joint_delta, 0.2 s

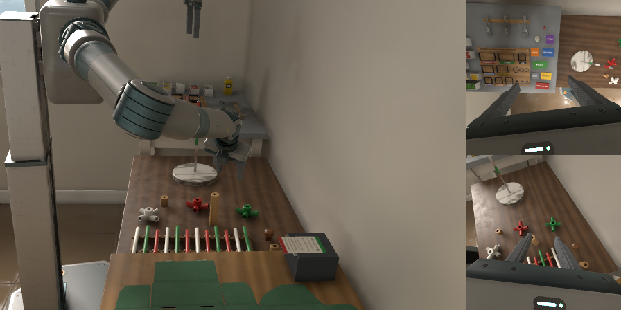R joints 64 78 -88 122 87 -39 -10, 492 -305 225, 27 52 -81, 77 -62 -14, 60. L joints 140 64 -124 96 111 -99 27, 533 489 551, 0 0 -100, 0 -100 0, 128. Torso joints 800. Base. Camera 82 -1501 803, 30 87 -38, 95 -30 8

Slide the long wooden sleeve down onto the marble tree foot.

R438509484470613580204500 L499499500499500500500500 B500500500
